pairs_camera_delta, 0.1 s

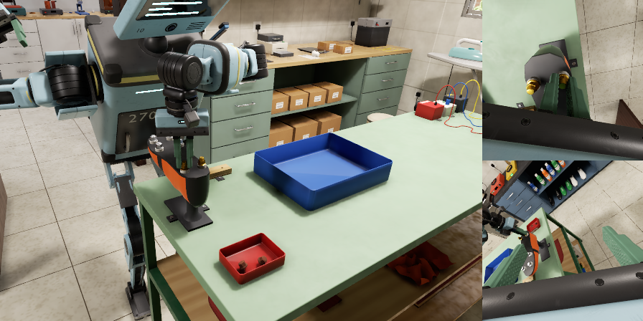R -565 -252 827, 50 78 -37, -86 48 -14, 110. L -130 3 819, -3 89 45, -99 4 -15, 13. Base. Camera 1354, 4 -89 -45

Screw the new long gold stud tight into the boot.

R: position x=+0 y=+0 z=+0 | L: position x=-1 y=+0 z=+1 rotation rx=-0.4 ry=+8.5 rz=+4.4 grip=-13 | base forward=+0 left=+0 turn_left=+0.0
